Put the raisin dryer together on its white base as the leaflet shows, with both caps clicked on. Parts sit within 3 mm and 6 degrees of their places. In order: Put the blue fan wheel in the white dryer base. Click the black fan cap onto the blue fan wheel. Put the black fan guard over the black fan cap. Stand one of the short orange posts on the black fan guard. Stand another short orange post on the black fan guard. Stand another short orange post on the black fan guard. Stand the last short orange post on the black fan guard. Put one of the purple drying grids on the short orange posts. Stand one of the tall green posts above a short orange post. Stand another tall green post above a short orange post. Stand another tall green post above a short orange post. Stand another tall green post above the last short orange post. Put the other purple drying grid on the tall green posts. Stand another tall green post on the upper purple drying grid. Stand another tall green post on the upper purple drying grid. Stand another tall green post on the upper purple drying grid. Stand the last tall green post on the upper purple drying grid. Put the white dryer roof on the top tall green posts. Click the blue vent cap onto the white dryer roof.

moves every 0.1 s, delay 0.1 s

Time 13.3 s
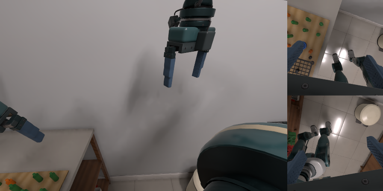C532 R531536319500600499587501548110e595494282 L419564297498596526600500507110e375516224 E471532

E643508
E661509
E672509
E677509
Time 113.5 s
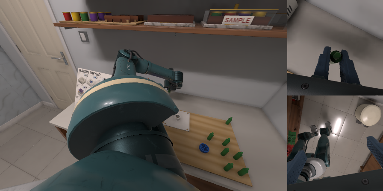C538 R575534167499600501523501403110e523491115 L540618420503577564600500494018e474546360 E577538

L459490536e477505493
L458490537
L459490536
L460490535
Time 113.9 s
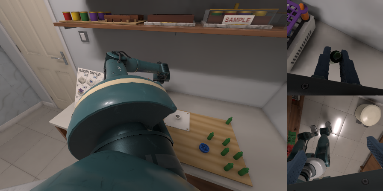C538 R575533167499600501523501403110e523491115 L522614435503577564600500494018e464547357 E577538

L463491534
L468492529
L476494522
L485496513
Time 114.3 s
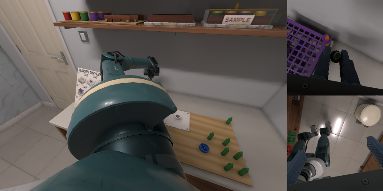C538 R575533167499600501523501403110e523491115 L505610450503577564600501495018e461547356 E577538

L494498505
L499499501
hold
hold
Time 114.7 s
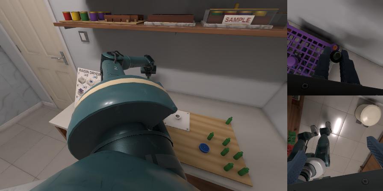C538 R575533167499600501523501403110e522491115 L502609452503577564600501495018e461547357 E577538

L502501508
L503502516
L503501519
L502502516
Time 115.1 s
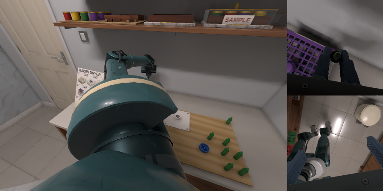C538 R575533167499600501523501403110e522491115 L503610457503577564600501495018e468546359 E577538

L501505510
L501509504
L500511501
L500511500
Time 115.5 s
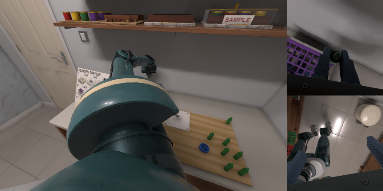C538 R575533167499600501523501403110e522491115 L503613460503577564600501495018e474546360 E577538

L500510499
L500509500
L499506500
L500502500
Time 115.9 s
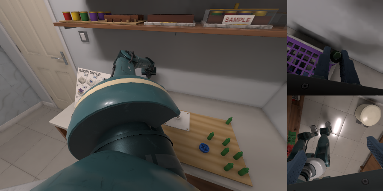C538 R575533167499600501523501403110e522491116 L503616460503577564600501495018e476547360 E577538

hold
hold
L500502500499500500514
hold
L500501500500500500500
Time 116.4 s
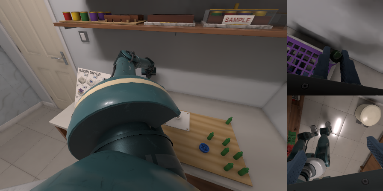C538 R575533167499600501523501403110e523491115 L503616460503577564600501494028e476547360 E577538

hold
L500494499
L501485500
L502476496
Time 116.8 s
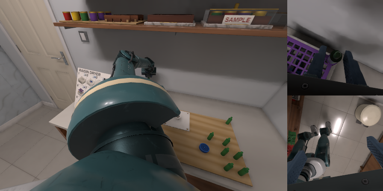C538 R575533167499600501523501403110e522491115 L503615460503577564600501495032e475547360 E577538

L504470490499500500500
L510473478
L518484464499500500500
L523493454499500500500
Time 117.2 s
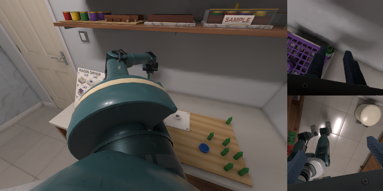C538 R575533167499600501523501403110e523491115 L508604451503577563600500495032e463546357 E577538

L524497450498500501500
L524498449497500501500
L524499449
L524500449497500500500
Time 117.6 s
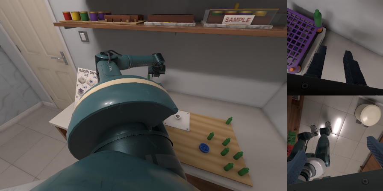C538 R575533167499600500523501403110e523491116 L517602433503579562600501495032e457546355 E577538

L524500448e497501498
L525500448497500500500e500501500
L525500449e505501502
L526502449497501501500
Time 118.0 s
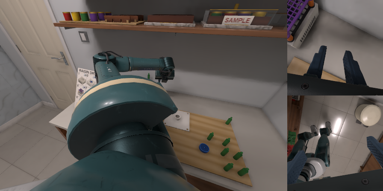C538 R575534167499600501523501403110e523491115 L528601410503580560600500495032e456547354 E577538

L527504449497501501500
L527506451497500501500
L528507451497500500500
L529509452497500500500
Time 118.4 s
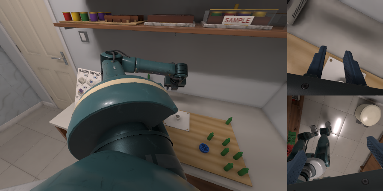C538 R575534167499600501523501403110e523491115 L540603390503582557600500494032e465545358 E577538

L530511454
L531513455498500501500
L531515456498500500500
L532516457497500500500e549498503
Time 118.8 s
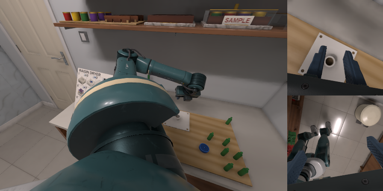C538 R575534167499600501523501403110e523491115 L551607373503583556600500494032e477545360 E577538

L532518458e552498500
L534519459498500500500
L533521460498500500500
L533521460
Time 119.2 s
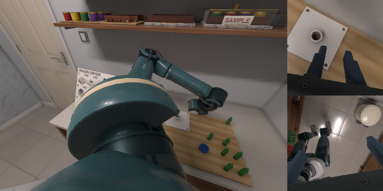C538 R575534167499600501523501403110e522491115 L567616354503585553600500494032e503546359 E577538

L533521461498500500500
L533521462498501500500
L531520464498501500500e543510479
L526516469498500500500e536507480
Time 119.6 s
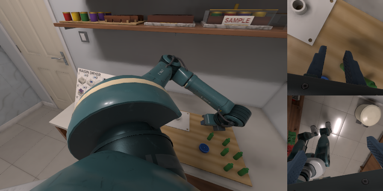C538 R575534167499600501523501403110e523491115 L579624340503586551600501494032e519549354 E577538

L519511477
L512508486
L505503494
hold
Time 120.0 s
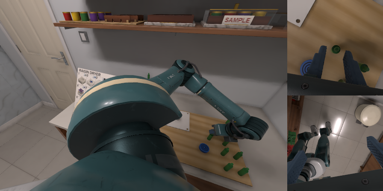C538 R575534167499600501523501403110e522491115 L586628332502586550600501495032e531552347 E577538

hold
hold
hold
L501510505
L502519509
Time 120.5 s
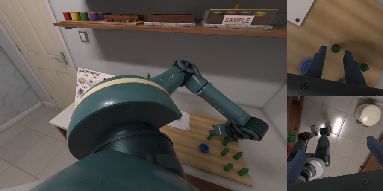C538 R575534167499600501523501403110e523491115 L587628332503587550600500494032e531552347 E577538

L501527511
L502527509
L501524505
L500518502
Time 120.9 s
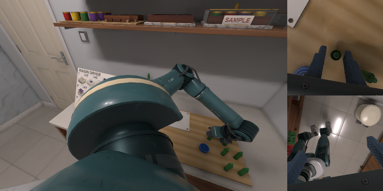C538 R575534167499600501523501403110e523491115 L587639336502586550600501494032e531557346 E577538

L500510500
hold
hold
hold
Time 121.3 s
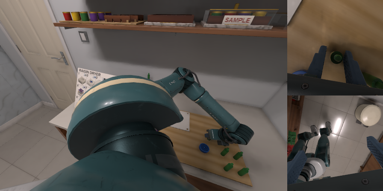C538 R575534167499600501523501403110e523491115 L587642336503586550600500494032e532559345 E577538

hold
L500500500500500500468
hold
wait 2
L500498500
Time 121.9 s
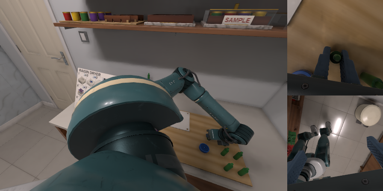C538 R575534167499600501523501403110e523491115 L587642336503586550600500494018e532559345 E577538

L499491501
L498484504
L491483515
L484486529e475486518
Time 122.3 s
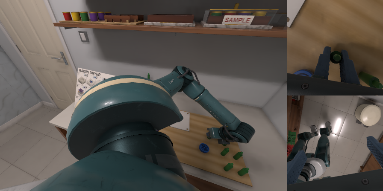C538 R575534167499600501523501403110e523491115 L587639336503587550600500494018e530557347 E577538

L478489539e467485521
L476490542
L474490543500500500500
L475490543
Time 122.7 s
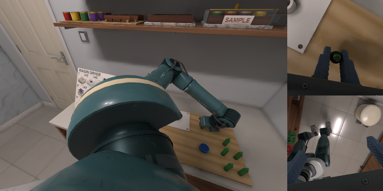C538 R575534167499600501523501403110e523491115 L577633353503587550600500494018e514551356 E577538

L475490543
L475490543
L477490540
L480491536
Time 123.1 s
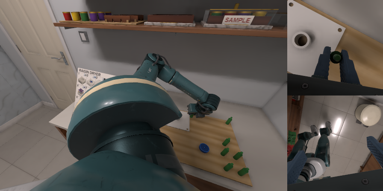C538 R575534167499600501523501403110e523491115 L566629370503587550600500494018e498548360 E577538

L484493528
L489496520
L494498510
L498499503
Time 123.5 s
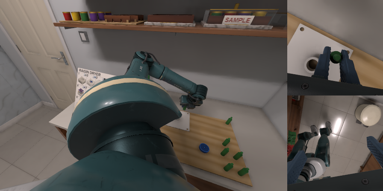C538 R575533167499600501523501403110e523491115 L560626381503587550600500494018e491548361 E577538

hold
hold
B499501500
B493504500
B483511501
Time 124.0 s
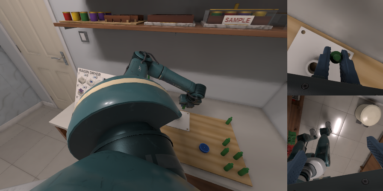C538 R575534167499600501523501403110e522491116 L560626381503587550600500494018e490548361 E577538

B470519501
B459525501
L498500501500501499500 B451530501
L499500500 B448532502
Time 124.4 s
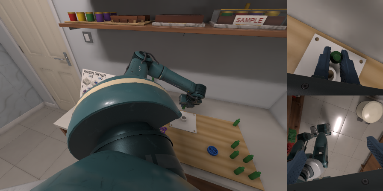C538 R575533167499600501523501403110e520491116 L560626381503587550600500494018e488548362 E577538

B447533502
B451531502
B457527501
B467520501
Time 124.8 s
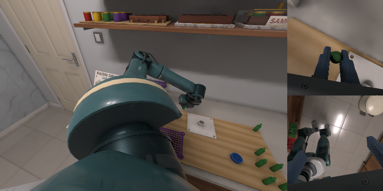C538 R575533167500600500523501403110e521491116 L560626381504586550600500493018e489548361 E577538

B478513500
hold
hold
hold
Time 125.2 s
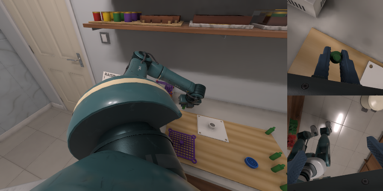C538 R575533167500600500523501403110e523491115 L560626381504586550600500493018e491548361 E577538

hold
hold
hold
hold
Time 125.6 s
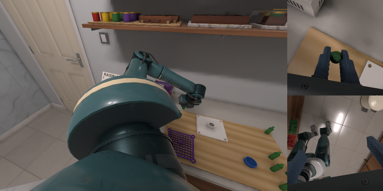C538 R575533167499600501523501403110e523491115 L560626381503586550600500493018e491548361 E577538

hold
L496495507
L491489515
L486482524
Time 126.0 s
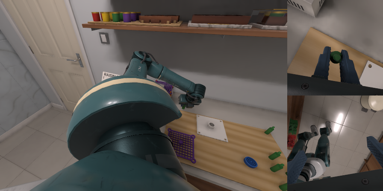C538 R575534167499600501523501403110e522491115 L559626382503586550600500493018e490547361 E577538

L483477531
L479475537
L477475540
L476478542
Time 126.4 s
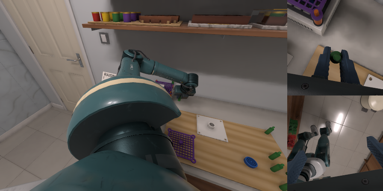C538 R575534167499600501523501403110e523491115 L551616396503587550600500493018e477545360 E577538

L476481543
L475485544
L474488545
L473492546
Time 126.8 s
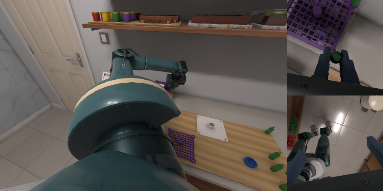C538 R575534167499600501523501403110e523491115 L540608414503587550600500493018e471545359 E577538

L473496545
L474499546
L475502545
L476506543
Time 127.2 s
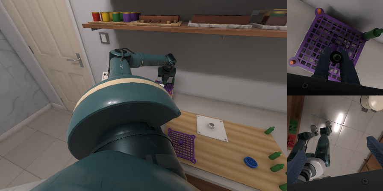C538 R575534167499600501523501403110e523491115 L529607433503587550600500493018e471545359 E577538

L478509538
L483507530
L488505521
L495502510
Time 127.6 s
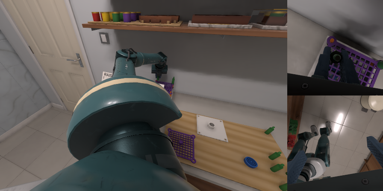C538 R575533167499600501523501403110e523491115 L520610448503587550600500493018e477546360 E577538

L498501503
hold
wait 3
L501501499
hold
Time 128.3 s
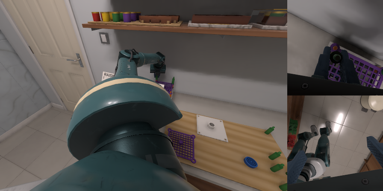C538 R575534167499600501523501403110e523491115 L519610449503587550600501493018e478546360 E577538

hold
hold
L501501505
L502502510
L503502512
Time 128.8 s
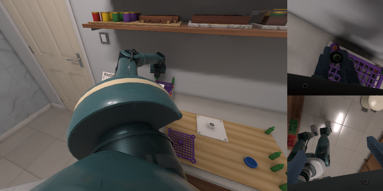C538 R575534167499600501523501403110e523491115 L520611450503587550600500493018e479546361 E577538

L502502510
L501504506
L500508503
L500510501
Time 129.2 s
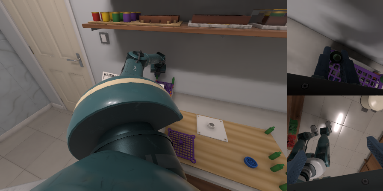C538 R575534167499600501523501403110e522491115 L520612454503587550600501493018e486548361 E577538

L500510500
L499509500
L499508500
L500506499
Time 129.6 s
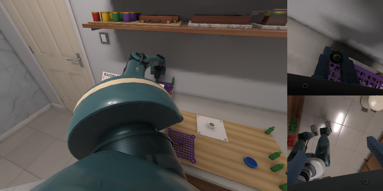C538 R575534167499600501523501403110e523491115 L520616454503587550600501493018e487549361 E577538

hold
hold
hold
L501503500499500500514
hold
